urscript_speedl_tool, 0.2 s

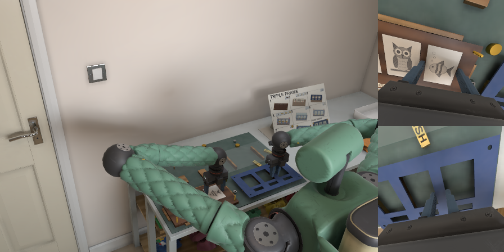R 453 1150 1382, 0 100 0, 89 0 45, 23. L 138 1155 1251, 0 100 0, 89 0 45, 78. Base. Camera 1188, 1 53 85, 100 -1 0

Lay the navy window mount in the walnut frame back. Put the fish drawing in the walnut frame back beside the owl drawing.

speedl(in_tool([0.000, 0.000, 0.000, 0.00, 0.00, 0.00]), a=5) # right
rq_move(224) # right
speedl(in_tool([0.000, 0.003, 0.000, 0.01, -0.02, 0.00]), a=5) # left
rq_move(48) # left
set_base([0.000, 0.000, 0.00])
